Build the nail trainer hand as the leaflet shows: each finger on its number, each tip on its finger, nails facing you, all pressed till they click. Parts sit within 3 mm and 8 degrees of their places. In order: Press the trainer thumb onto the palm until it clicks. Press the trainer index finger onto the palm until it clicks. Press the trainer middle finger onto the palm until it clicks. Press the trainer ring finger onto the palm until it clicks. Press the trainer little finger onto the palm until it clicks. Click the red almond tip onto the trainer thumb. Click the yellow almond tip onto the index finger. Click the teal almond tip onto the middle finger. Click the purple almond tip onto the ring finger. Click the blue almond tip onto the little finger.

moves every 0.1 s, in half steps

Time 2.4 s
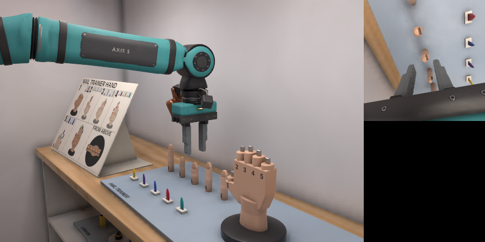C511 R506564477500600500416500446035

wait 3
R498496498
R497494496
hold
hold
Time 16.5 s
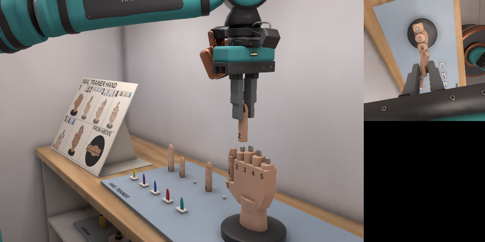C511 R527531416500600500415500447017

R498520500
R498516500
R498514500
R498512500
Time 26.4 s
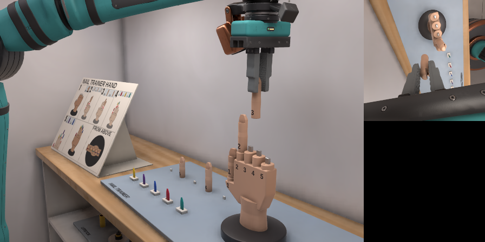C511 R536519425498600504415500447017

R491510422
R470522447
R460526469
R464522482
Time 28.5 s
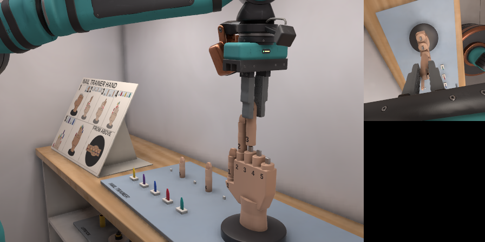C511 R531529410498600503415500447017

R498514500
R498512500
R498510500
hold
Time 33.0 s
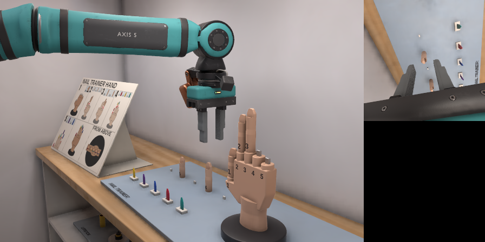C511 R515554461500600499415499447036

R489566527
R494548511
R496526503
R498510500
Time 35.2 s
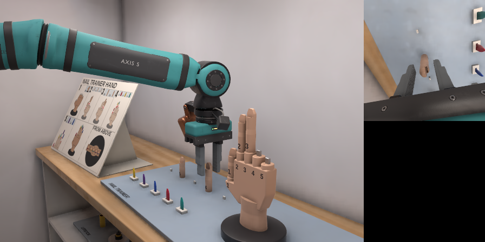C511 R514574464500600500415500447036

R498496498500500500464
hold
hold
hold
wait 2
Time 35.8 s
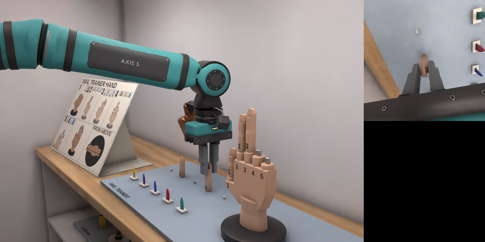C511 R514574464500600500415500447016

R500474498
R503448493
R512416479
R525400461
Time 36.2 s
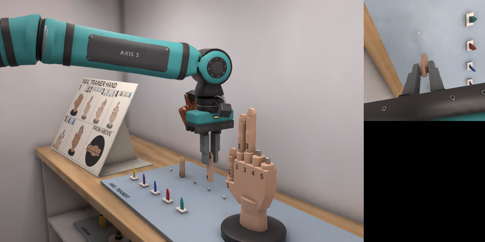C511 R515565462500600500415500447016

R540394442
R549396428
R554402417
R555406412
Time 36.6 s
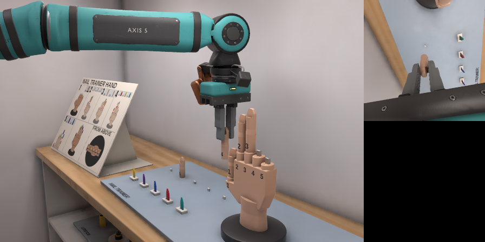C511 R524547450499600501415500447016

R556410406
R555414404
R555418400
R554422396
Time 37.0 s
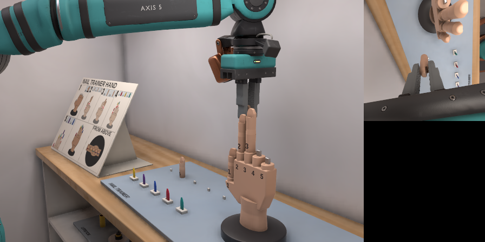C511 R534532434499600501415500447016

R549426391
R542434388
R525450396
R507470407
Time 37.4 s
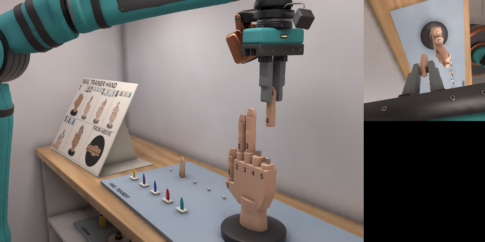C511 R541522415499600501415500447016

R480494428
R462514450
R456524470
R460522483
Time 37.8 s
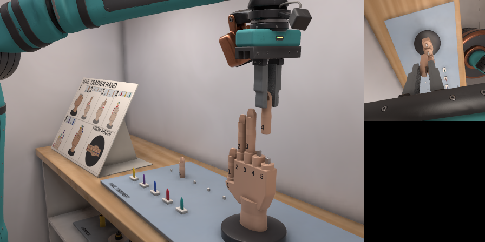C511 R535524406500600500415500447016

R474514493
hold
hold
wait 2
R498498500
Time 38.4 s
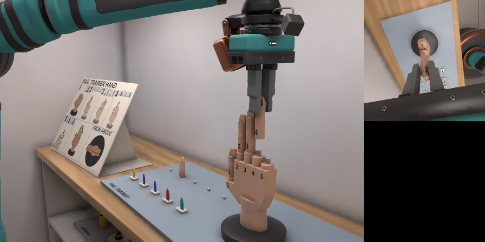C511 R533526406500600500415500447016

R498504500
R498516502
R498524502
R498526502
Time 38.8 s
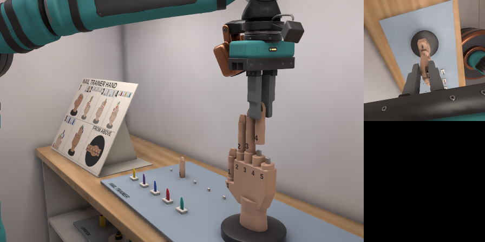C511 R533529406499600500415500447016

R498520502
R498518502
R498516500
R498514500
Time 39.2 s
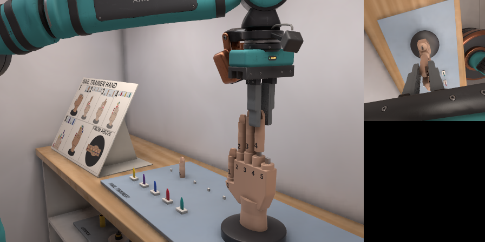C511 R533532406500600500415500447016

R498512500
R498508500
hold
hold
hold
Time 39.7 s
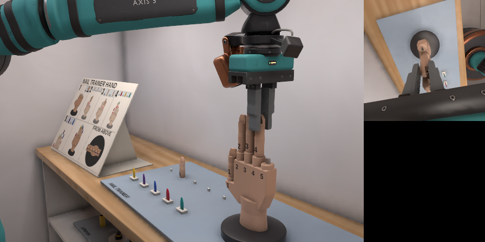C511 R533534406500600500415500447016

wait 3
R498498502
hold
hold
R498508500
R498516500
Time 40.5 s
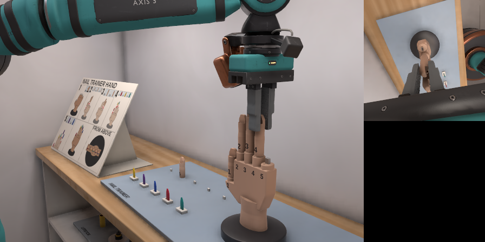C511 R533534406500600500415500447016

R498518500
R498518500
R498510500
R498504500
R498500500
R498496500
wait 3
R496496501502500500519
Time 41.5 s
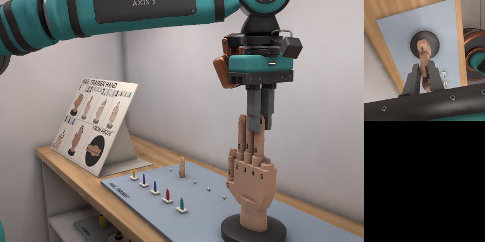C511 R533534406500600500415500447016

hold
hold
R498496500
hold
hold
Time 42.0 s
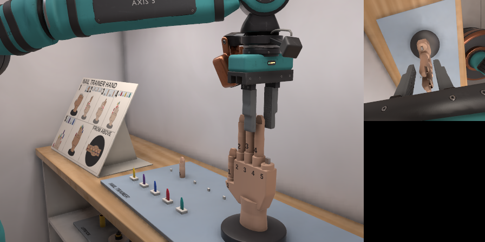C511 R533534406500600501415500447035

R498474500
R498448500
R495422505
R490416514
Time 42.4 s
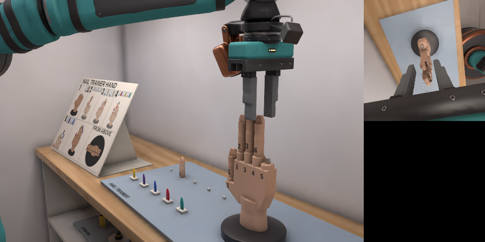C511 R533527407500600501415500447035

R483432538
R471456564
R460490593
R450516611
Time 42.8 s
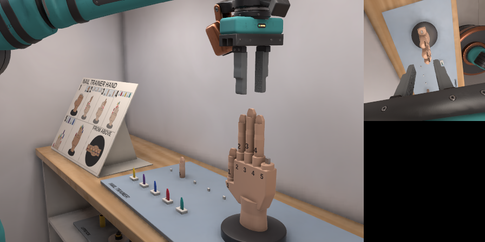C511 R529518416500600500415500447035

R447538618
R447550618
R449558617
R448562616
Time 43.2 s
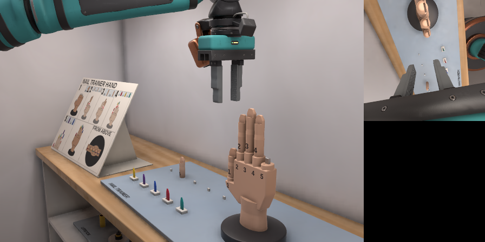C511 R520526436500600500415500447035

R450566613
R450570611
R451572609
R451574609
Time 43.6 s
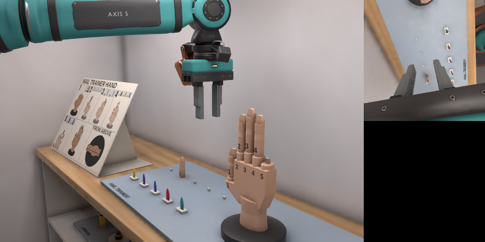C511 R512538456500600500415500447035

R453578609
R453580607
R452582605
R454580600
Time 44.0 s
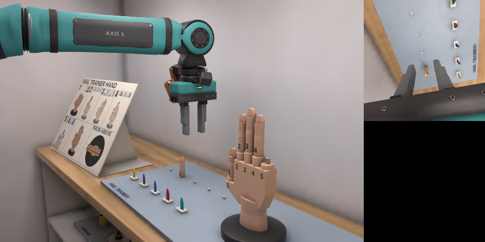C511 R504552475500600499415500447035

R458578591
R464570578
R475558553
R485544529
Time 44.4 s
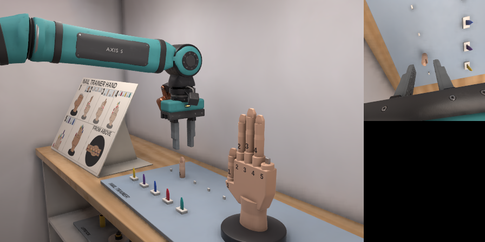C511 R498565489500600500415500447035

R494524511
R496510503
hold
hold
hold
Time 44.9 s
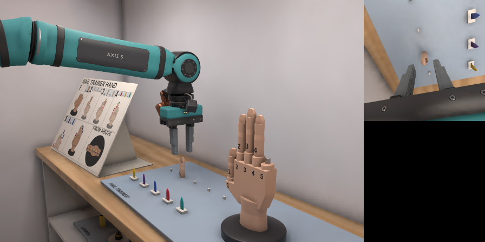C511 R498568490500600500415500447035

hold
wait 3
R499514496
R499528496
R498540498
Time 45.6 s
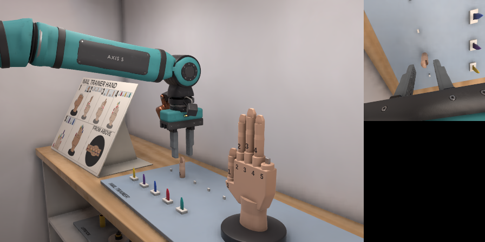C511 R498571490500600500415500447035

R498540498
R498532498
R498520498
hold
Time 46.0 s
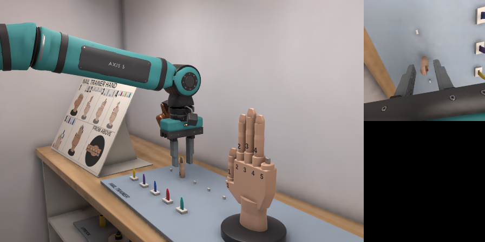C511 R498577490500600500415500447035

hold
hold
R498498498500500500464
hold
hold
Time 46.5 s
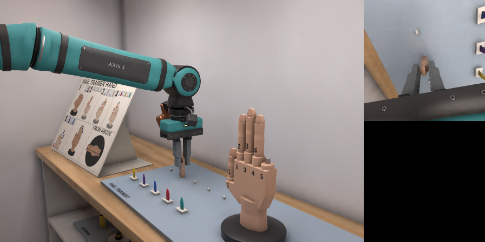C511 R497577490500600500415500447016

hold
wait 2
R500476498
R505454493
R522434476
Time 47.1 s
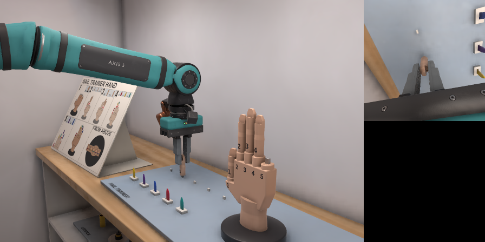C511 R498576490500600500415500447016

R540424454
R559420434
R569418422
R573420413
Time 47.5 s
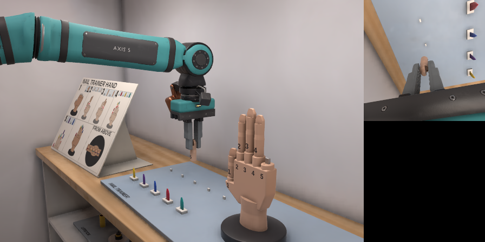C511 R507561481499600501415500447016

R574422409
R574426407
R576428406
R576430404
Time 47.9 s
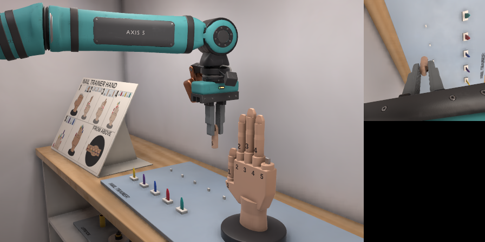C511 R520548465499600501415500447016

R573432401
R573434399
R570434397
R570438395
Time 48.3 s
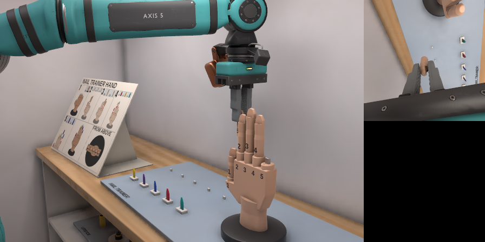C511 R533537448499600501415500447016

R567440392
R562444387
R555448384
R542456378
